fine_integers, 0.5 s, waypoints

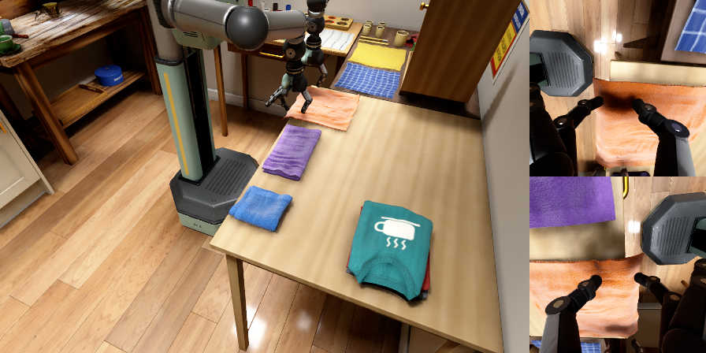R 437 -89 840, 6 8 -100, -100 0 -6, 47, tips 0 -33 145, 23 102 130, 0 32 147, -23 102 129. L 439 122 841, 6 -2 -100, 100 -1 6, 41, tips 0 30 145, 23 -103 129, 0 -29 146, -23 -103 129. Base. Camera 731 -1112 1508, -27 66 -70, 92 38 1
43663,-8855,83974,-21532,21550,255,4718,0,-3292,14525,2303,10206,12961,0,3196,14674,-2303,10223,12935,43909,12186,84130,21906,21727,517,4128,0,3031,14452,2303,-10283,12885,0,-2868,14634,-2303,-10251,12906,0,0,0

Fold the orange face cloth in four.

41789,-9153,84596,-20707,20609,-2486,5195,0,-3496,14533,2303,10215,13022,0,3355,14658,-2303,10214,12928,42324,12753,84861,20568,20545,2526,5154,0,3447,14481,2303,-10290,12878,0,-3321,14671,-2303,-10334,12814,12,-15,3
